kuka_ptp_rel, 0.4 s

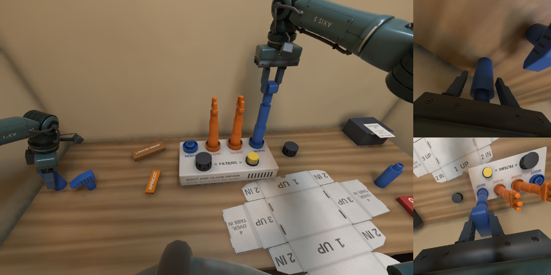R joints 105 31 -95 54 -82 100 -154, 599 -278 295, 1 -2 -100, 5 100 -2, 27. L joints 89 40 -120 53 -88 78 -49, 544 452 51, -15 31 -94, -90 -44 0, 62. Torso joints 366. Base. Head -8 41. Camera 113 -12 542, 75 -11 -66, -14 -99 0

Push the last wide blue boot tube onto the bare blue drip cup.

R: PTP_REL {A1 -1.33, A2 0.51, A3 -0.16, A4 1.05, A5 -0.38, A6 -1.43, A7 0.47}
R: GRIP(20.9)
L: PTP_REL {A1 -0.50, A2 -0.30, A3 0.03, A4 -0.58, A5 0.06, A6 -0.31, A7 -0.15}
